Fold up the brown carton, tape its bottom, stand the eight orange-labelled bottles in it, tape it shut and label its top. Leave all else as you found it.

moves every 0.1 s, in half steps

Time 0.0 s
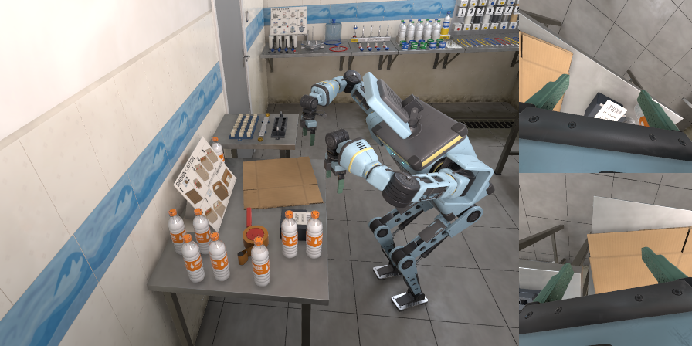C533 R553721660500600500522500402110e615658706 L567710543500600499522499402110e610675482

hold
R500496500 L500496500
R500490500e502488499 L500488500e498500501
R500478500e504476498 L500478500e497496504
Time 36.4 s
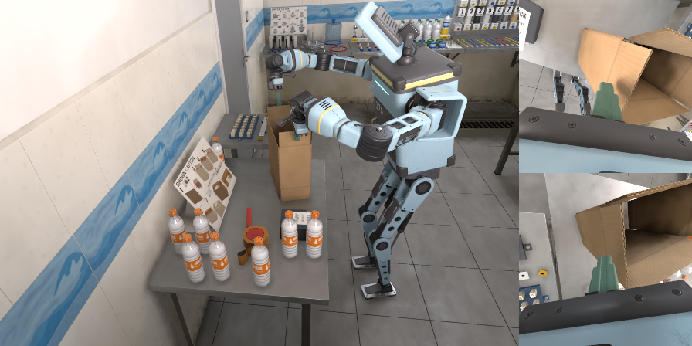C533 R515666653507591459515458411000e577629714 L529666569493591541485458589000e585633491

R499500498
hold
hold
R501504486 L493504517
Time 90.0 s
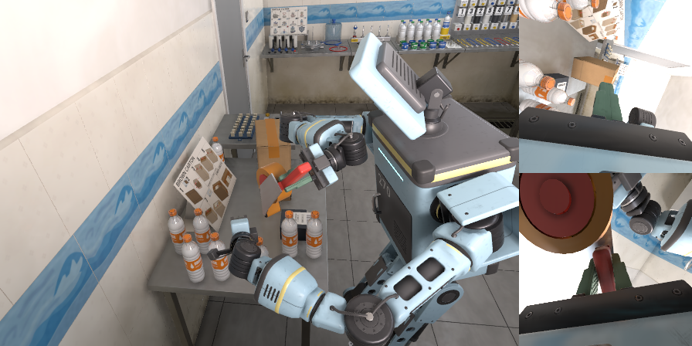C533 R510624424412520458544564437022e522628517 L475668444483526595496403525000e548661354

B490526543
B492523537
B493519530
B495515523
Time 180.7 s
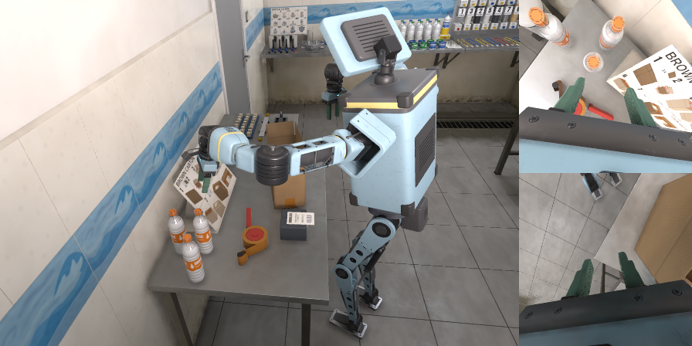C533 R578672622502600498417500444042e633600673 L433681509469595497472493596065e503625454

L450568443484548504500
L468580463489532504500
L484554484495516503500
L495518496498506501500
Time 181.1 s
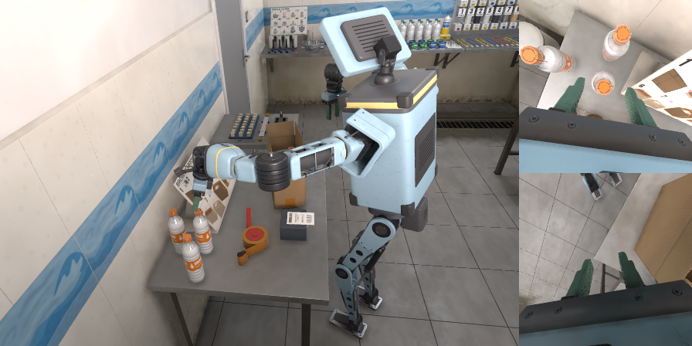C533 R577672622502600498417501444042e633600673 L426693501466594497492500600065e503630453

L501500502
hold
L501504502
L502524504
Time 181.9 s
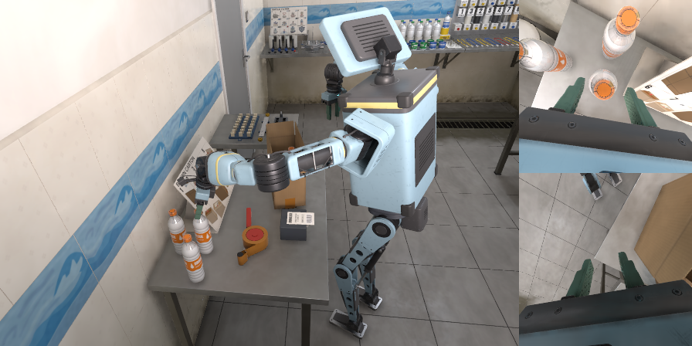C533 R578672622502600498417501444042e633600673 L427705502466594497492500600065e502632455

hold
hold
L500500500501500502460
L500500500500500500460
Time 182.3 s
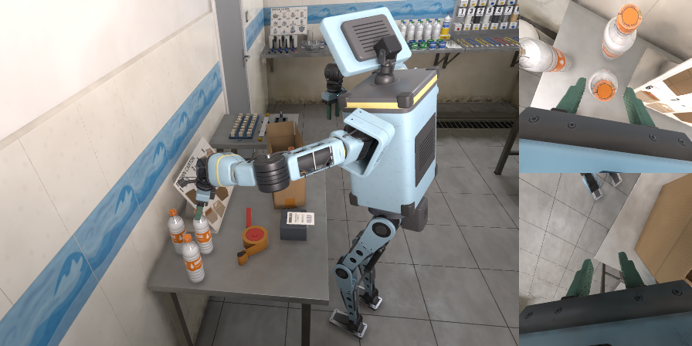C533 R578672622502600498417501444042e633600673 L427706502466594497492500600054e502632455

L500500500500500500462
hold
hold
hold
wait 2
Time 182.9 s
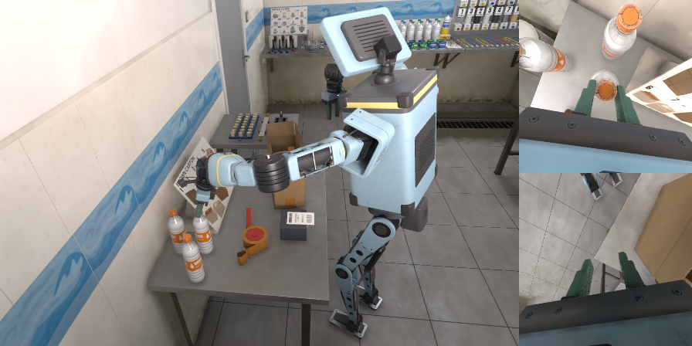C533 R578672622502600498417501444042e633600673 L427706502466594497492500600031e502632455

L501454502500500500490
L503410505
L510386518
L521388525
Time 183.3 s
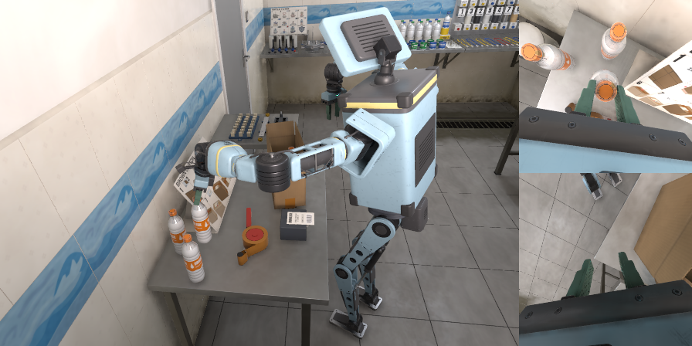C533 R578671621502600498417501444042e633600673 L429688504466594497492500600031e503630453

L524390532
L526396536e498470508
L528400539e499466510
L530398538e495464516
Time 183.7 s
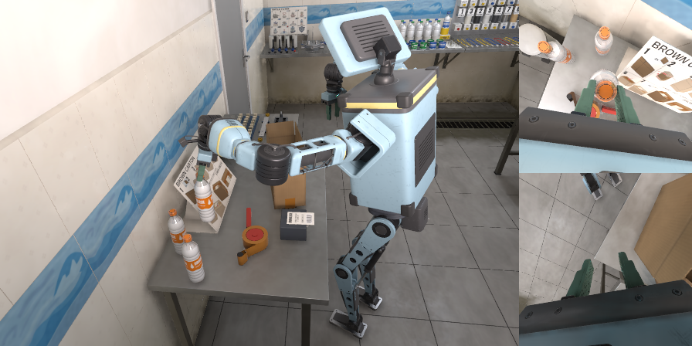C533 R577672622502600498417501444042e633600673 L435666511466594497492500600031e503624454

L530398538e496462518
L530400538
L530402538
L530402538
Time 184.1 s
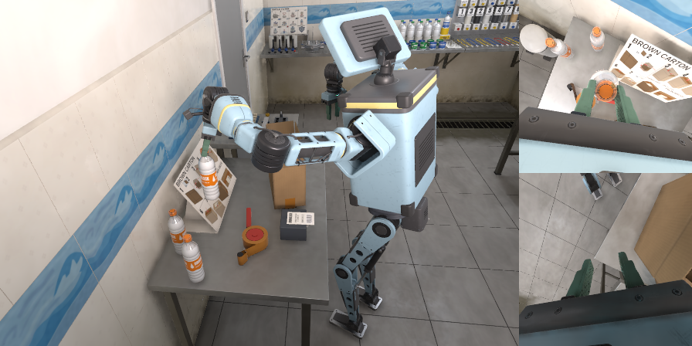C533 R578672622502600498417501444042e633600673 L441645519466594497492500600031e502616459

L535404543
L539410550
L545422557e497450540
L554434566501498502500e502450545
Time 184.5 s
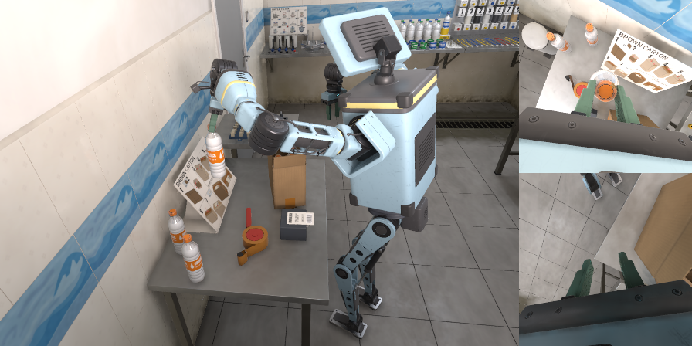C533 R578671622502600498417501444042e633600673 L450628531466594497492500600031e501607467

L561454574e500458546
L565472581e500462550
L566486583e499466553
L568492583e499472556
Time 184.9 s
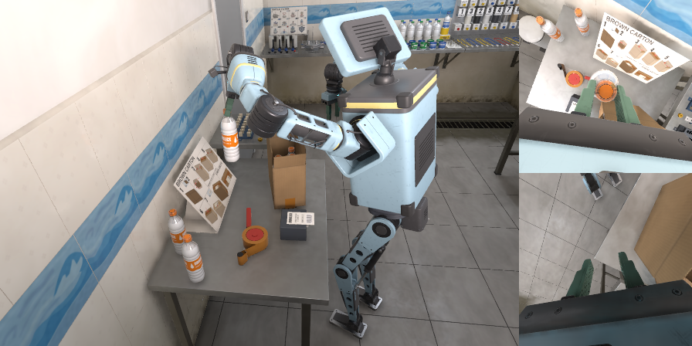C533 R578672622502600498417501444042e633600673 L464623548466594497492500600031e501598477

L568496583e500472559
L568498583e503472564
L570496582e507470567
L568500583e510474572
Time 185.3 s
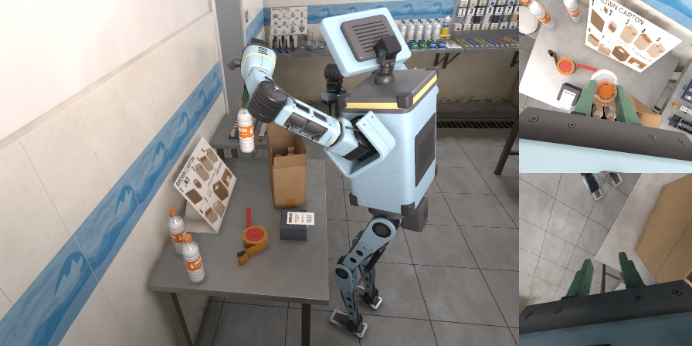C533 R578672622502600498417501444042e633600673 L479623566466594497492500600031e501593491

L568492583e515470574
L568500583e515478578
L568494583e523476579
L568500583e525482582
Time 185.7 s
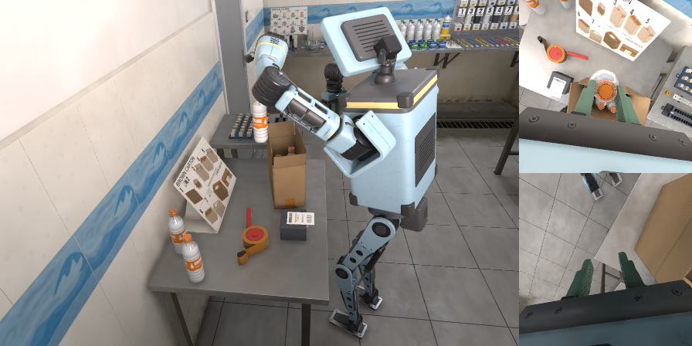C533 R578672622502600498417501444042e633600673 L494623584466594497492500600031e505587508

L568498583e530484584
L568494583501502502500e536486583
L568498582e541488583
L565500576e541494578
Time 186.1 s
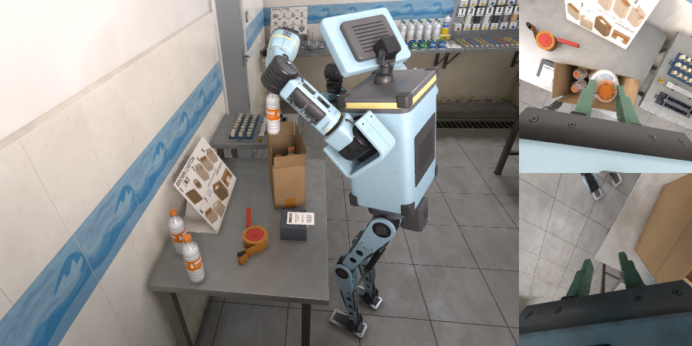C533 R578672622502600498417501444042e633600673 L509623602466594497492500600031e512584526

L541500546e529496548
L515498515
hold
hold
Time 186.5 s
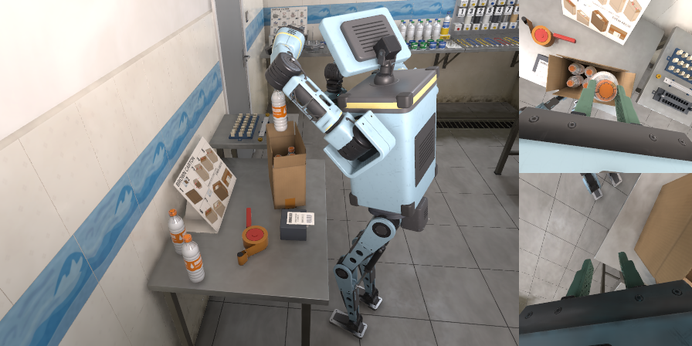C533 R578672621502600498417501444042e633600673 L512623606466594498492500600031e516584533

hold
L501498502
L498520501
L495562498
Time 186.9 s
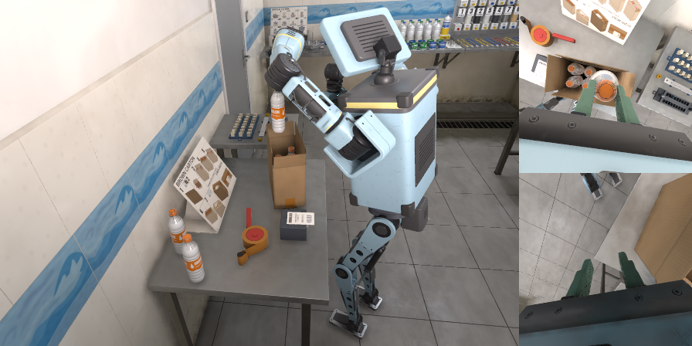C533 R578672622502600498417500444042e633600673 L512627606466594498492499600031e515585533

L489592497
L486600499e471538502
L487598501498500501500e478534505
L490598499e480536509
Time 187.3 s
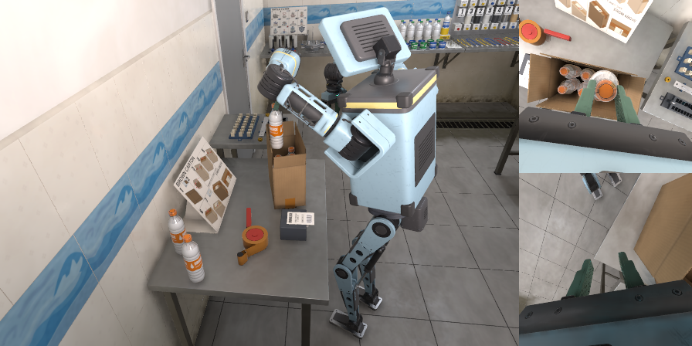C533 R577672622502600498417501444042e633600673 L509649606465594498492500600031e509593533

L495602498e479542512
L497596499e483540511
L499600498e485542515
L502600499e487544518
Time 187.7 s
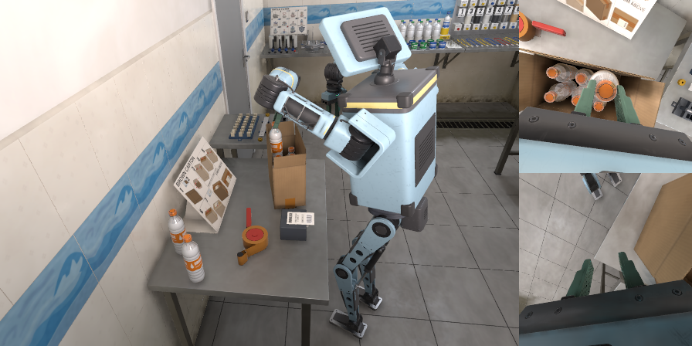C533 R578672622502600498417500444042e633600673 L507671606466594498492499600031e504602535

L502602499e488548520
L502598499e491550521
L501596497e494550522
L503600496e496554523
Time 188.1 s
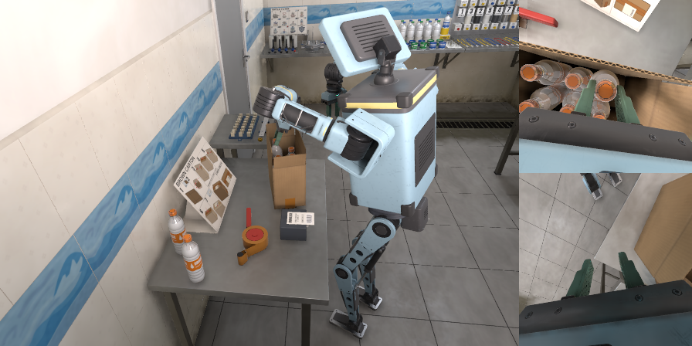C533 R578672622502600498417501444042e633600673 L507694606465594498492500600031e502613539

L503586496e500546521
L502556499
L500530500498500501511
L502512499
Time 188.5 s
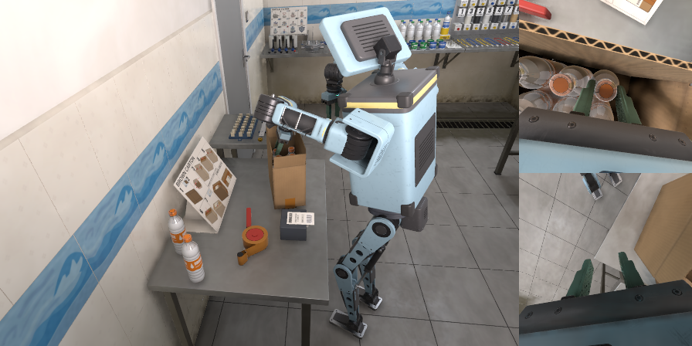C533 R578672622502600498417501444042e633600673 L507705606465594497492500600040e502621542

hold
hold
L500476500
L498434501
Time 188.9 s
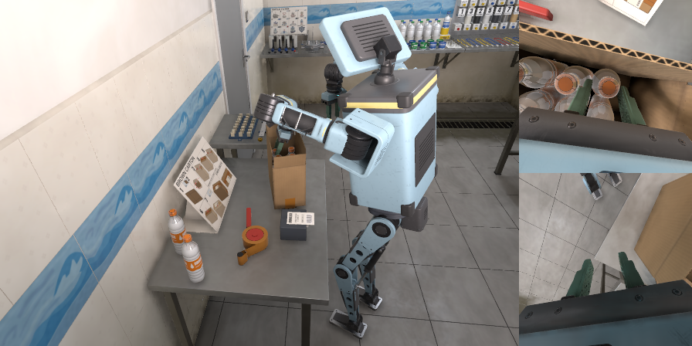C533 R578672622502600498417501444042e633600673 L507701606465594497492501600042e502620542

L498400501502500499523
L499390498e505438477
L484402484e501442465
L458424461
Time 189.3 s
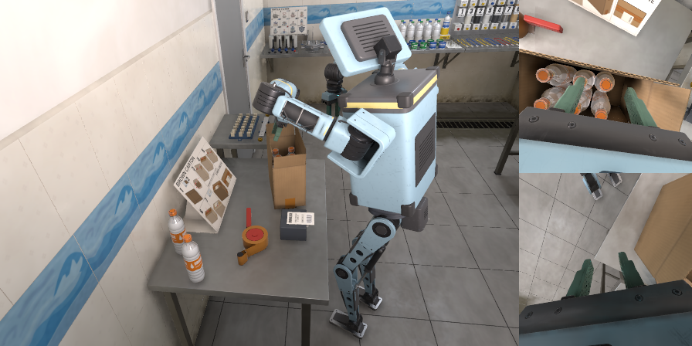C533 R578672622502600498417500444042e633600673 L505680604465594498492500600065e502608536

L437454439
L425484425
L420500421e472504415
L418504422498498501500e478504414
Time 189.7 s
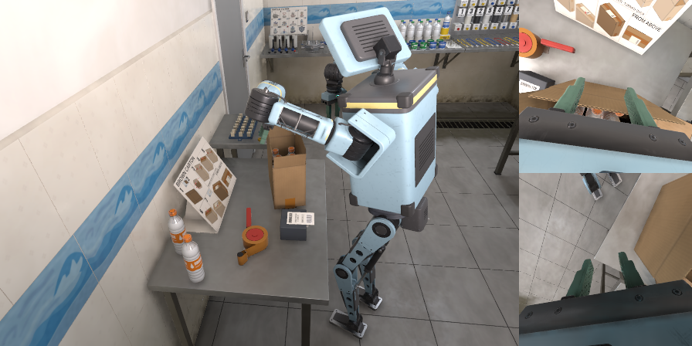C533 R577672622502600498417501444042e633600673 L489676588466594497492500600065e496606518

L421506422e481508412
L421506422e486512416
L421508422e489518417
L421504422500500500500e494516419
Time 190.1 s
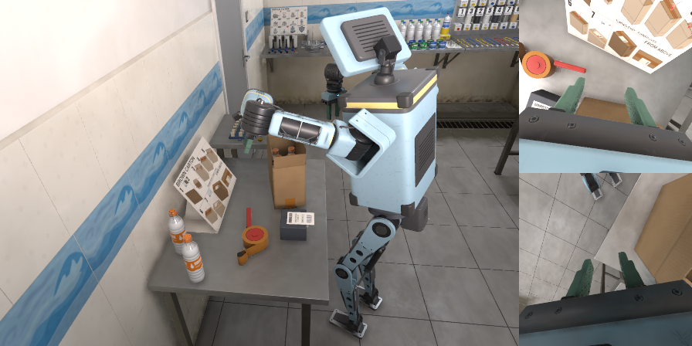C533 R578672622502600498417500444042e633600673 L472678571465594497492500600065e493609499

L420506421e498518426
L421506422e502520428
L421504422e505520434
L423508421e505522443
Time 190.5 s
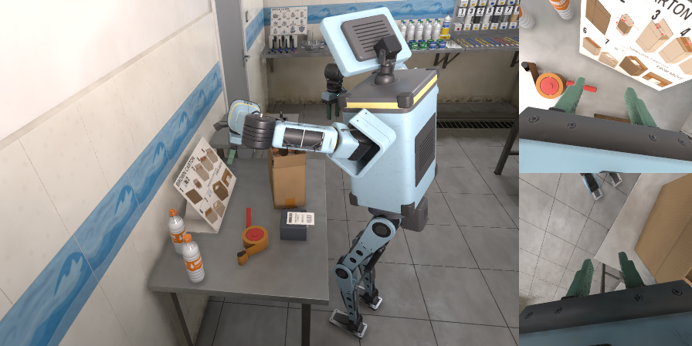C533 R578672622502600498417500444042e633600673 L455679554466594497492500600065e493613484

L421508422e506520449
L421506422500500500500e507518455
L421504422
L421504422
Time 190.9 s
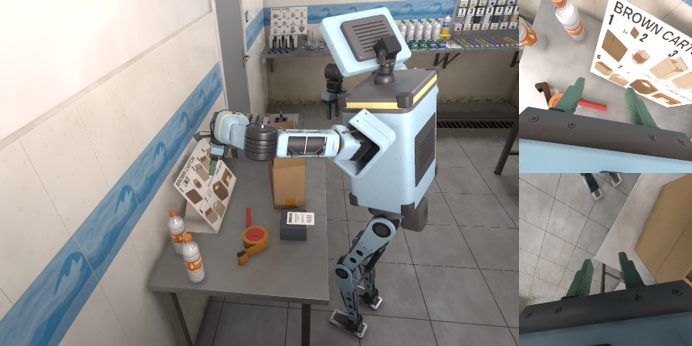C533 R578671622502600498417500444042e633600673 L437680537466594497492500600065e495617473

L421508422
L421506422
L421506422
L421506422
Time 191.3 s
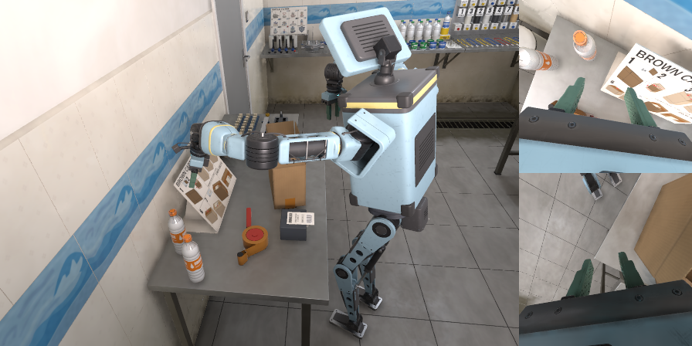C533 R578672622502600498417500444042e633600673 L420682520466594497492500600065e496622469

L421508422500500500500
L422510424
L432530435
L451560452
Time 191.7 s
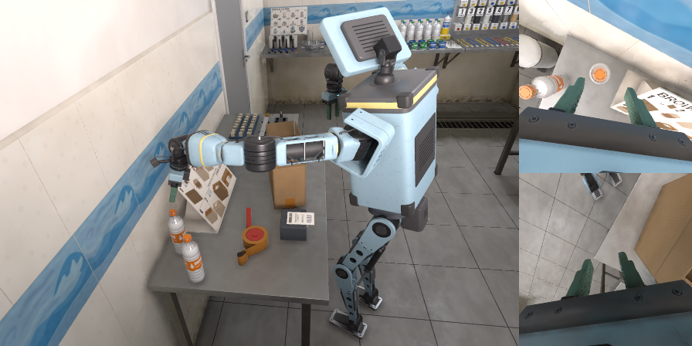C533 R578672622502600498417500444042e633600673 L405686504466594497492500600065e494626472

L471562472
L488532491
hold
hold
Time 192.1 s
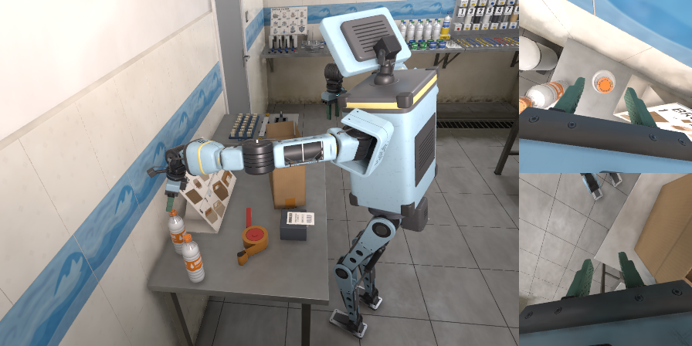C533 R578671622502600498417501444042e633600673 L402692502465594497492500600065e492631475

hold
L499526503499500498500
L497552504
L497562504
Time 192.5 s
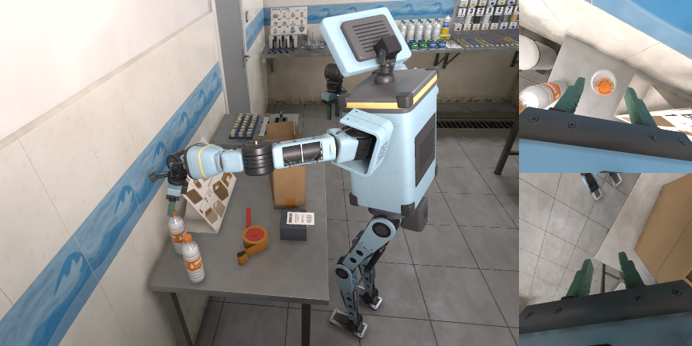C533 R578672622502600498417501444042e633600673 L402700503466594497492500600065e492633477

L498554501
L501534502
hold
L500500500
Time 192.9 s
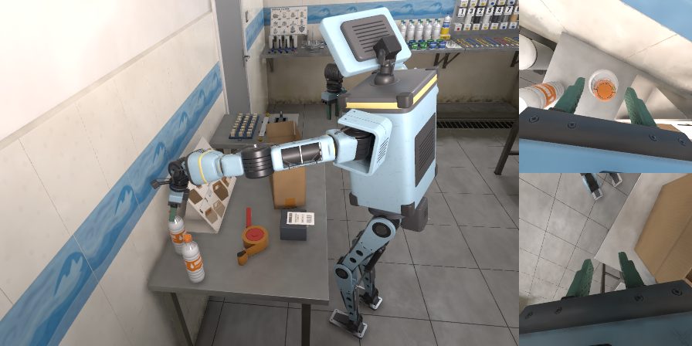C533 R578671622502600498417501444042e633600673 L402706503466594497492500600065e491637478

L500500500500500500460
L500500500500500500460
L500500500500500500466
hold
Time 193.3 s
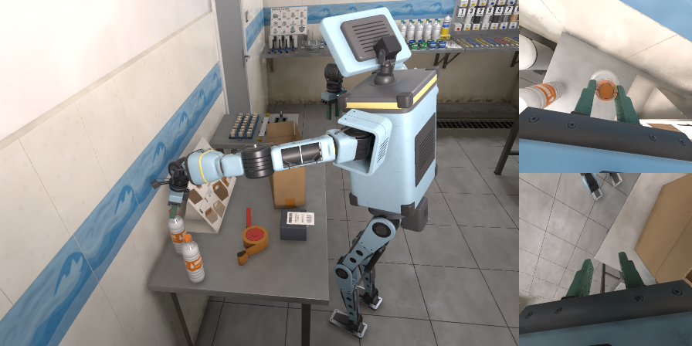C533 R578672622502600498417501444042e633600673 L402706503466594497492500600031e491637478

hold
hold
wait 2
L501454502e502472495
L504410507e506452485
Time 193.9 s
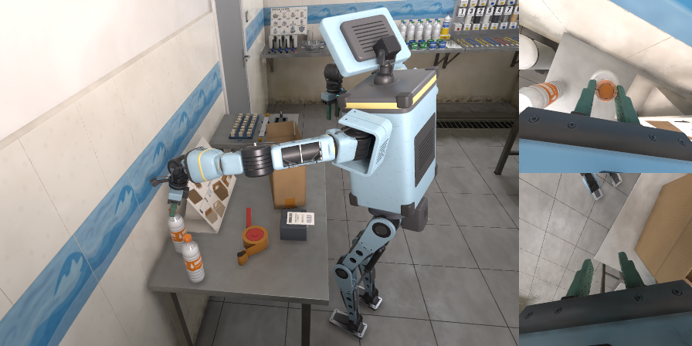C533 R577672622502600498417501444042e633600673 L402700503466594497492501600031e491635478

L511384519e510446481
L523390526e510452481
L530394534e511454483
L533402539e511460487
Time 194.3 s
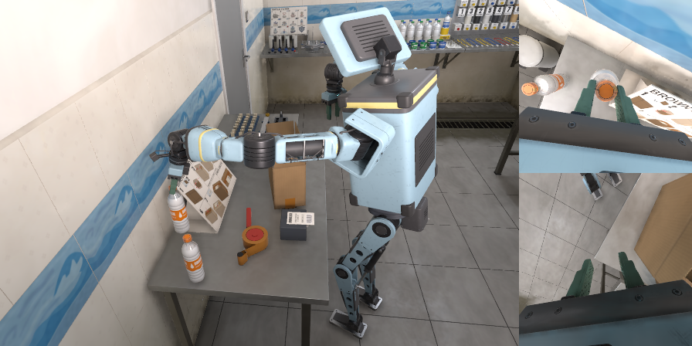C533 R578671622502600498417501444042e633600673 L407677509466594496492501600031e493624474

L534402541e510460492
L536404542e508462498
L537404543e507462505
L536402544e507460512
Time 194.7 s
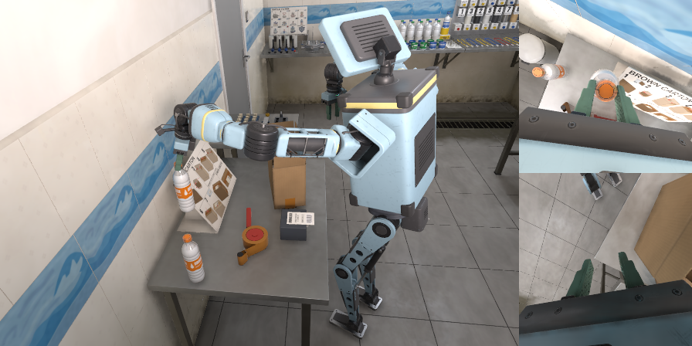C533 R578671622502600498417501444042e633600673 L415657518466594497492500600031e495616473

L535402543e509458516
L536408542e508460518
L538404545e508458523
L542412548e508460527
